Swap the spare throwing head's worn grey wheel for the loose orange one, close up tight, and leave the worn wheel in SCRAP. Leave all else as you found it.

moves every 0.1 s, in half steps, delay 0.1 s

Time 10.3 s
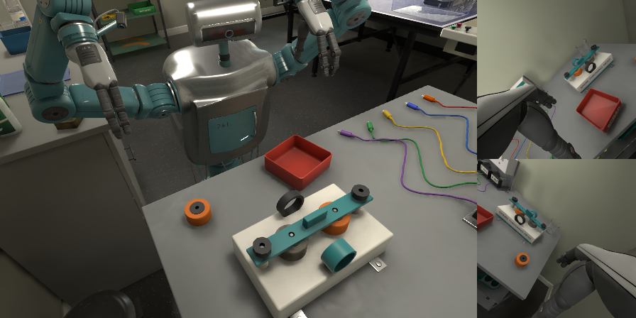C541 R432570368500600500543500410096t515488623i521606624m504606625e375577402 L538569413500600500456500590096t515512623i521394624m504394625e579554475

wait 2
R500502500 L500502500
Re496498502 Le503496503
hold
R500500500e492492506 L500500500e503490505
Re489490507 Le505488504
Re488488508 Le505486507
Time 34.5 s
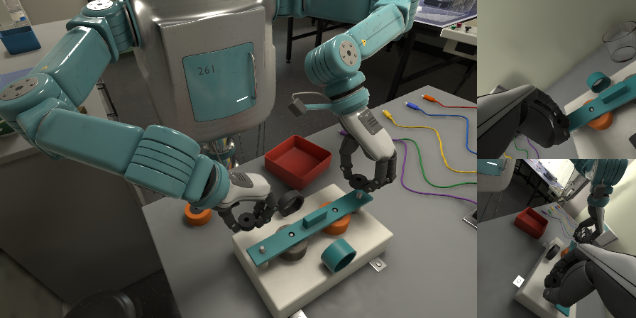C541 R493601322500600500591500542024t515526624i521566625m504563625e413554346 L547596339501600500440500580024t515474624i521433625m504436625e580541415

R499546502 L491500514500566503500
R500532500 L491502514502566501500
R501520498i500496499 L493500512500566500500
R500514500 L493500512500566500500
R500508500 L494500513500566500500e518498525
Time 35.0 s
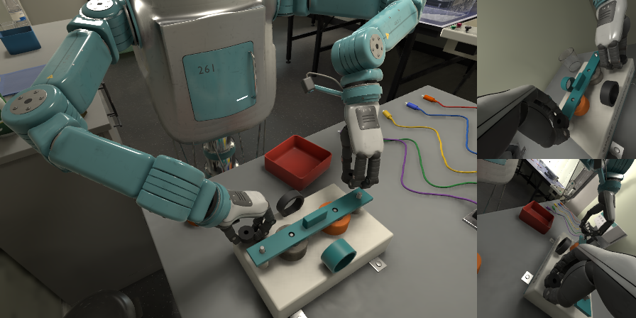C541 R493611323500600500591500542024t515526624i521566625m504564625e413559347 L545596343501600500497500600024t515474624i521433625m504436625e589541425

L494500513500566500500
L493502512500566500500
L493504512502566501500
L494502511500566500500
L494506511501564498500
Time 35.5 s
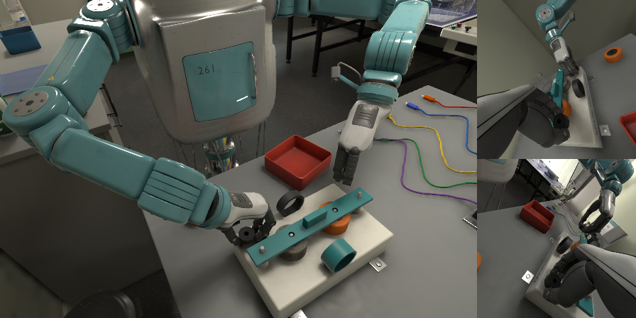C541 R493612323500600500591500542024t515525624i521566625m504563625e413559347 L543596346500600500555500584024t515474624i521433625m504436625e592543429

L492516509501554498500
L492528509500538500500
L496548507500520500500
L500560503t499495499
L501552498t499496499i500503500m500501500e496518499
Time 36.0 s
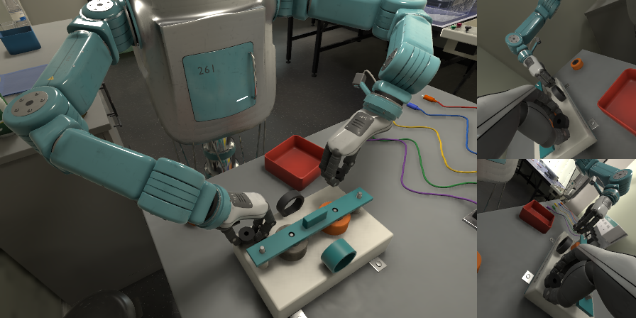C541 R493612323500600500591500542024t515526624i521566625m504563625e413559347 L541602349500600500584500555024t515474624i521433625m504436625e589550426

L501538498
L500526500
L500518500i500503499
hold
hold
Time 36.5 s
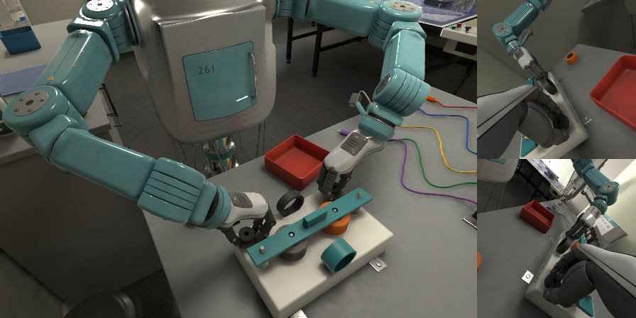C541 R493612323500600500591500542024t515526624i521566625m504563625e413559347 L541612349500600500584500554025t514474624i521433626m504435626e588554425

Rt500506499m501499500 Lt501495499
R500502500t500503500i500498500m500499500 Lt500498500i500501500m500501500
R500500500t500499500i500501500m499500500 Lt500501500i500500501m500499500
Rm500501500 Li500499500
Rt500498500i500502500m500502500 Lt500502500i500498500m500498500
Rt500498500i500502500m500503500 L500500500t500502500i500497499m500497500
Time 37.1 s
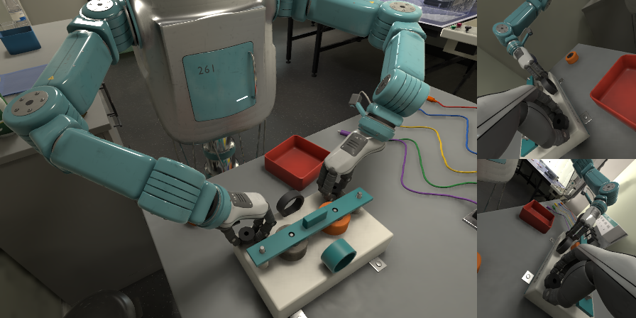C541 R493612323500600500591500542027t515524624i521567625m504564625e413559347 L541612349500600500584500554027t514475624i522432626m504435626e588554425

R498498499t500497500i500504500m500504500 L500498500t500504500i500496500m500496500
R498484499t500495500i500508500m500509500 L500486500t500506500i500494500m500490500
R500464500t500496500 L500468500t501504500i500496500m500493500
R500434500i500504500 L500442500
R497414497500504500500e491452492 L497424497t501501500
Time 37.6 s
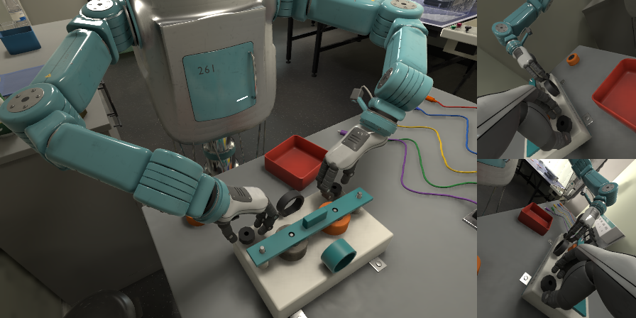C541 R493607323500600500591500542040t514519625i521574625m504573625e412558347 L541607349500600500584500554039t514480624i522426625m504426626e589553425

R489422491500520500500t501494500i500505500m500506500e475456495 L485424477t500506500i499494500m500494499
R479448485500538500500t501489500i500511500m500511500e457470501 L470438455500502500500t500511500i499489500m500489499
R474474481500552500500t501484500i500516500m500516500 L455466435
R474488481500562500500 L449488424500502500500i500494500
R474492481500568500500 L448500421500502500500e418494430
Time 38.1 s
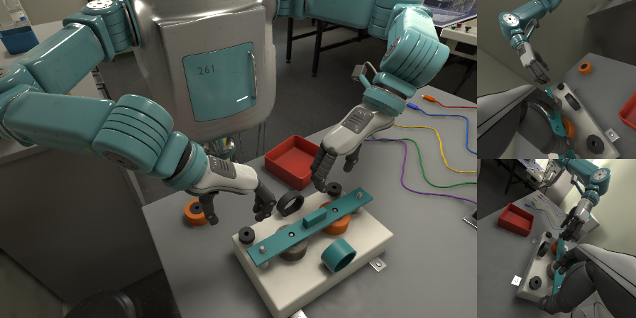C541 R488592319500600500599500512065t515507625i521587625m504587625e404548347 L534592338500600500585500553059t515490624i521416625m504415625e582546417

R472494480500568500500t500497500 L452504427
R471494479501568498500 L463502444
R469496477501568498500 L477502465
R471496479500568500500 L491500482
R472494480500568500500
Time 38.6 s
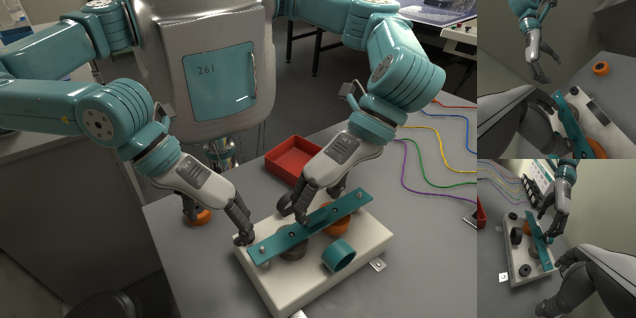C541 R481590314500600500587500451074t515502625i521591625m504591625e392544350 L524593323500600501585499553061t515491624i521415625m504414625e563545403

R472494480500566500500
R472496480500560500500e500488500
R480498483500546500500 L500502500500502500500
R488498490500530500500
R494500495500516500500 L500500500
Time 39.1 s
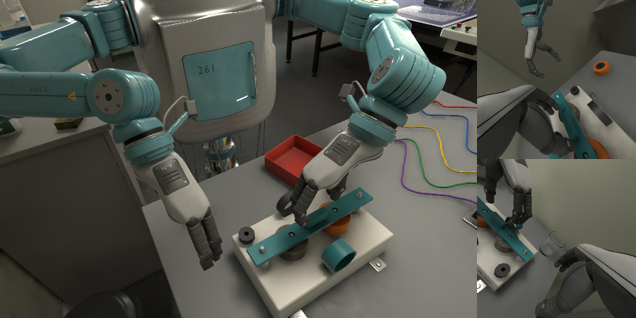C541 R474589309500600500552500414074t515502625i521591625m504591625e391542350 L524593323500600500585500552061t515491624i521415625m504414625e562545402

hold
hold
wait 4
L500510500t500497500i500501500
L500518500t501492500i500504500m501502500
L500526500t500498500i500502500
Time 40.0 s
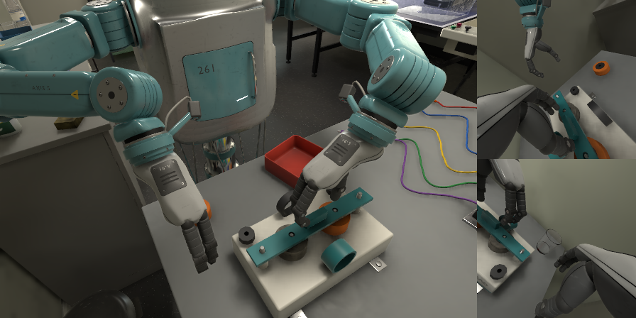C541 R474589309500600500548500412074t515502625i521591625m504591625e391542350 L524594323500600500585500552060t515490624i521415625m504414625e562546402

L500530500499500502500t500495500i500503500
L500528500t500503500i501500500m500502500
L502522501t500498500i500503500m500502500
L500512500t500496500i500505500m500505500
L500506500t500496500
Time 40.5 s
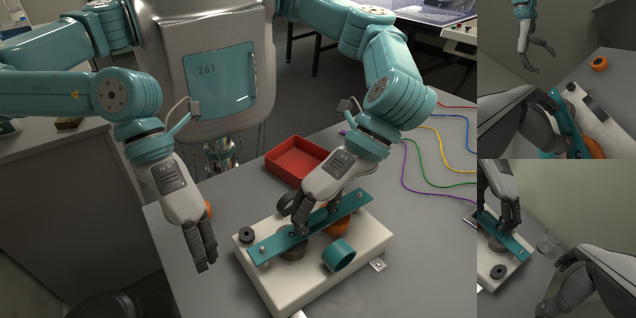C541 R474589309500600500548500412074t515502625i521591625m504591625e391542350 L524600323500600500585500552054t515487624i521418625m504417625e562550402

L500502500t500496500i500505500m500505500
Lt500496500i500505500m500505500
Li500502500
Lt500501500i500499500m500504500
Lm500504501
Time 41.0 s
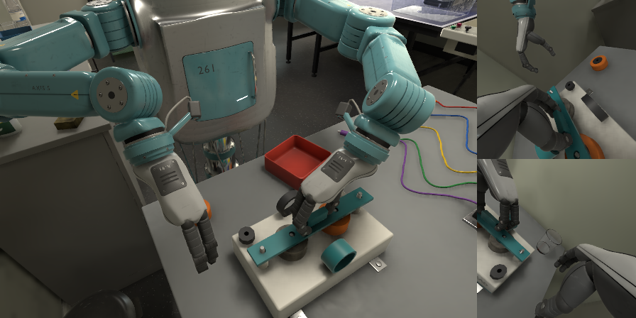C541 R474589309500600500548500412074t515502625i521591625m504591625e391542350 L524601323500600500585500552044t515483625i521424626m505424625e562550402

Lm500504501
Li500501500m500505500
Lm500506500
Lm500506500
Lm500506500
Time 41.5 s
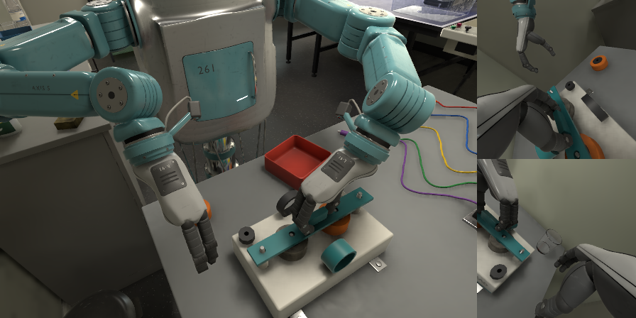C541 R474589309500600500548500412074t515502625i521591625m504591625e391542350 L524601323500600500585500552042t515484624i521423626m505431626e562550403

Lm500506500
Lm500506500
Lm500506500
Lm500506499
Lm500507499
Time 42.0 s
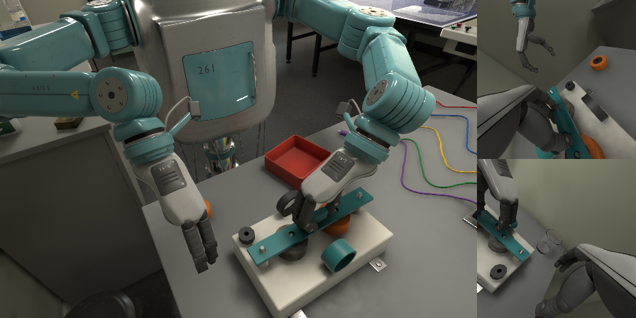C541 R474589308500600500548500412074t515502625i521591625m504591625e391542350 L524601323500600500585500552038t515484625i521423626m504439626e562550402

Lm500506499
Lm500506500
Lm500505500
Lt500494499i500503499m500501499
Lt500489499i500506499m500501498
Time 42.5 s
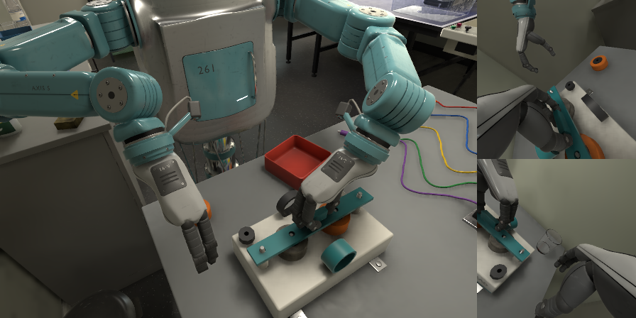C541 R474589308500600500548500412074t515502625i521591625m504591625e391542350 L524601323500600500585500552034t515484625i521423626m504446626e562550402

Li500506499
Lt501490499i500507499m500502499
L500498500t501488498i499510499m500503499
L500490500t501486498i499511499m500504499
L500480500m500502499
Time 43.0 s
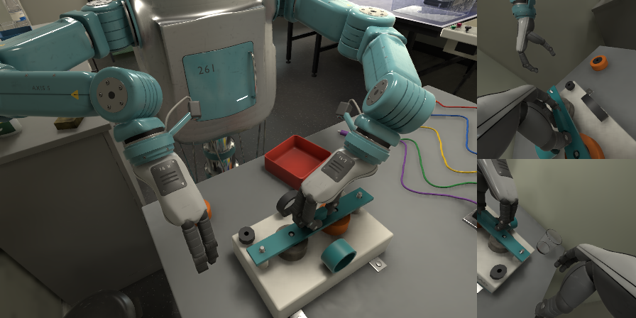C541 R474589309500600500548500412074t515502625i521591625m504591625e391542350 L524601323500600500585500552030t515480624i522423625m504448624e562550403

L500472500i500513498m500502500
L500466500t501486497
L503450503
R503500500 L512436507e515460504
R515500504 L541444523
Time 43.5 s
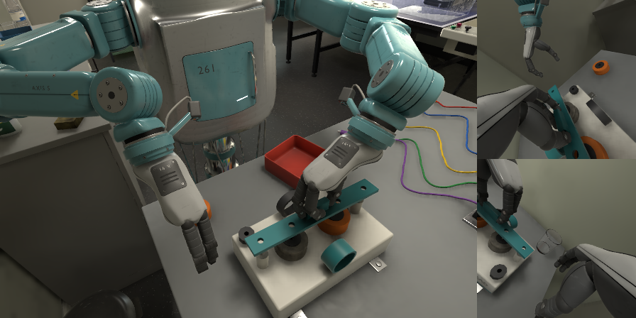C541 R474589308500600500548500412074t515502625i521591625m504591625e391542350 L525592323500600500585500552028t514479624i522423626m504450624e563546403

R532502508 L571464540
R561502514 L591480549t503486497i498515497
R586506519e573496480 L595490552t503487497i498514497m500499500
R597506523 L593496551
R600506523500500500500 L593494551e554498554
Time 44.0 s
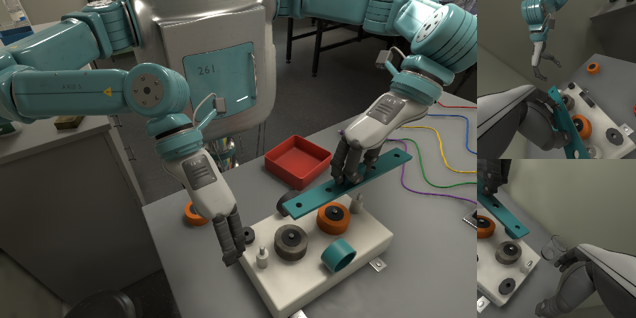C541 R489590312500600500548500412074t515502625i521591625m504591625e407542346 L545583335500600499585501552028t515480624i521423625m504450624e581542416

R599506525 L590494551e548496552
R593506522 L586494547e539496547
R570504516 L564496535
R544502510 L541498523
R519502505 L517500511
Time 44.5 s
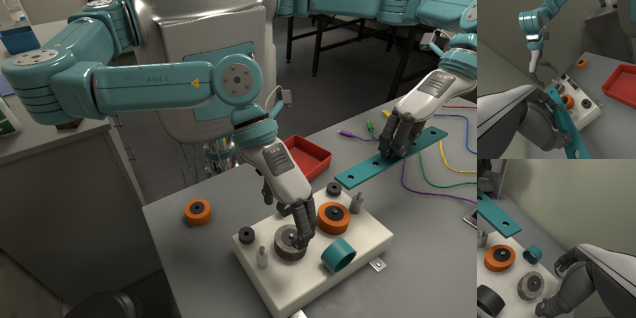C541 R510591317499600500548500412074t515502625i521591625m504591625e425543345 L566582346499600499585501552028t515480624i521423625m504450624e590542426

hold
hold
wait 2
Lt501486497i500513498m500498501
hold
hold
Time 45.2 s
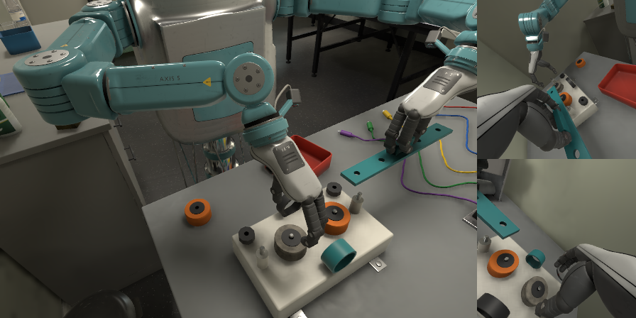C541 R513592318500600500548500412074t515502625i521591625m504591625e427543345 L568582347500600500585500552028t515479624i521423625m504449624e591542427

hold
hold
hold
R498498499
hold
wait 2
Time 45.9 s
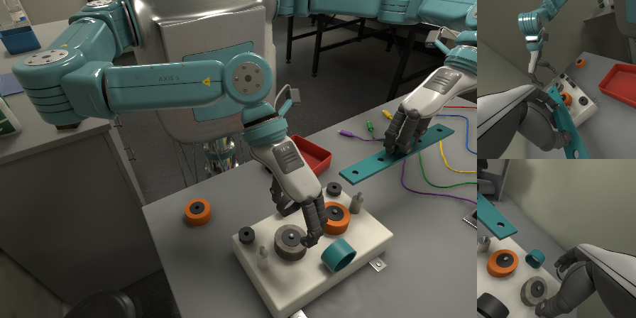C541 R513591317500600500548500412074t515502625i521591625m504591625e427543345 L568582347500600500585500552028t515479624i521423626m504449624e591542427

R502514501
R502528501t500502500i500497500m501497500
R499544502i500498500m501499500
R497552500t500508500i500494500m500497500
R499552502t500499500i500499500m500499500
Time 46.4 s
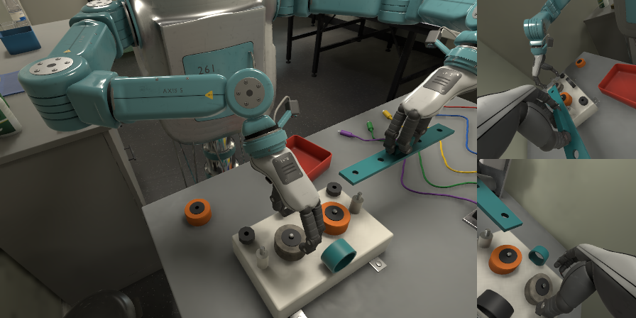C541 R513598318500600500548500412071t515503625i521589625m504590625e427546345 L568582347500600500585500552028t515479624i521423626m504449624e591542427

R500544500t500506500i500495500m500497500e502518501
R502536501t500499500i500502500m500499500e502512501
R500530500t500501500i500497500m500497500
R500518500t500503500i500495500m500495500
Ri500495500
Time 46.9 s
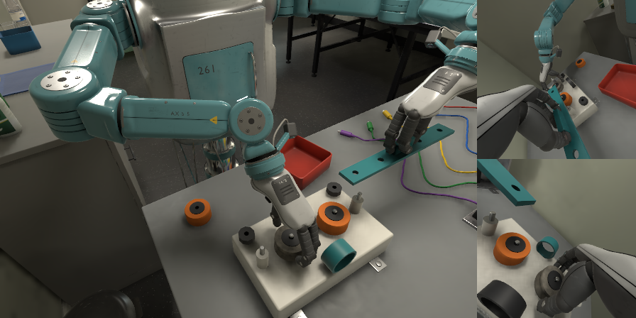C541 R513609318500600500548500412065t515507625i521586625m504587625e428551346 L568582347500600500585500552028t515479624i521423626m504449624e591542427

Ri500499500m500495500
Rt500503500i500501500m500495500
Rt500503500m500499500
Rt500503500
Rt500504500m500501500
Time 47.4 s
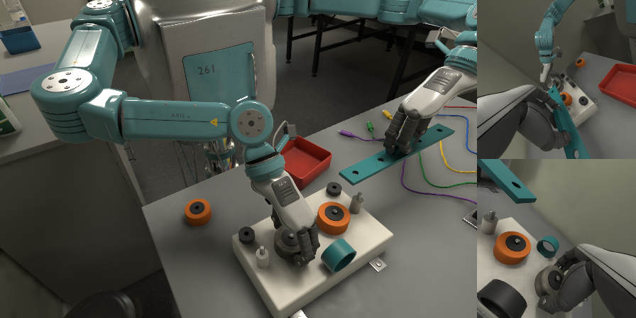C541 R513609318500600500548500412057t515512625i521584625m504583626e428551346 L568582347500600500585500552028t515479624i521423626m504449624e591542427

Lt503486497m500499501
Rt500502500i500498500m500498500
Rt500509499i500492500m500495499
Rt501516497i499488499m500492498 Lt502486498m500503498
Rt501519497i499487499 Lt502491499i499509499m500502499
R500500500t501520497i499486499m500491499
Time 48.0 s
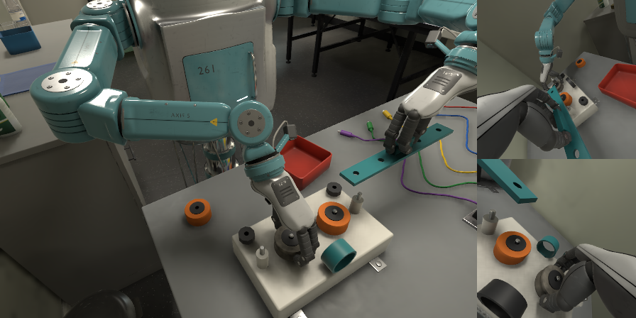C541 R513609318500600500548500412053t516514624i521583625m504582625e428551346 L568582347500600500585500552028t515479624i521423626m504449624e591542427

hold
R500498500
R500486500
R500472500
R500458500
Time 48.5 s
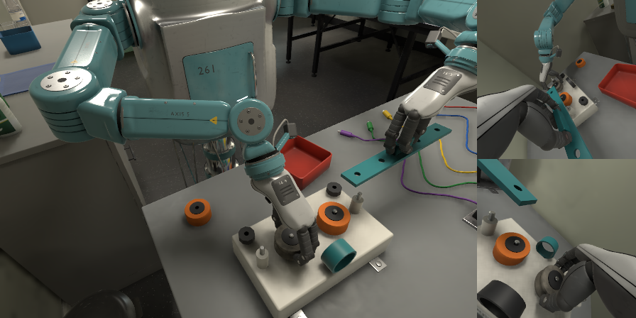C541 R513607318500600500548500412053t516514624i521582626m504581626e428551346 L568582347500600500585500552029t516480624i521423626m504449624e591542427

R499452502
R498444506
R494440516500496500500
R483456548500482500500e467474496
R474480582502466501500e449484496 L500498500t500491499
